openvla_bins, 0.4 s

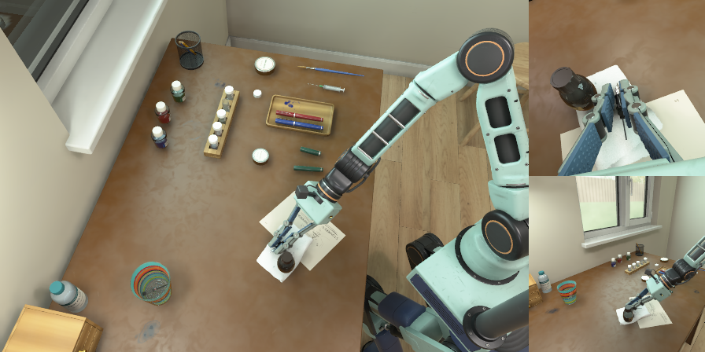R 37 175 1090, -61 72 32, -60 -69 40, 11. Camera 1054, 1 -51 -86

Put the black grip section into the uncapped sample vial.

128 127 126 128 128 128 14
